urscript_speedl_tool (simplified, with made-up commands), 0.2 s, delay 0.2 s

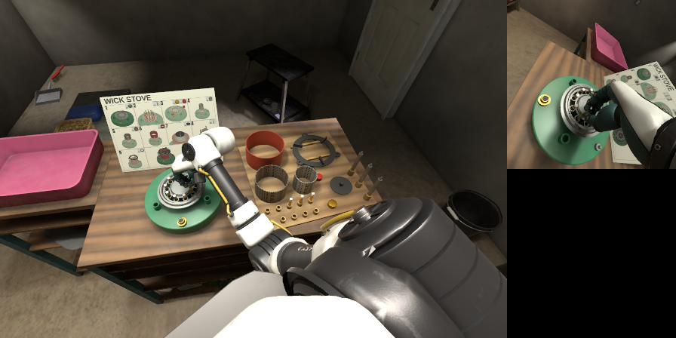R -208 618 431, -5 100 1, -98 -5 18, 0, tips 15 39 124, 24 56 126, 6 51 124, -10 43 56, -22 42 51. Base. Head -39 52. Camera 775, 0 79 62, 100 0 0

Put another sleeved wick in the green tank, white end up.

speedl(in_tool([0.001, -0.006, 0.022, -0.02, 0.02, 0.00]), a=5)
rq_move(255)
set_thumb([0.000, 0.000, 0.000])
set_index([0.000, 0.000, 0.000])
set_middle([0.000, 0.000, 0.000])
set_ring([0.000, 0.000, 0.000])
set_little([0.000, 0.000, 0.000])
set_base([0.000, 0.000, 0.00])
set_head([0.00, 0.00])
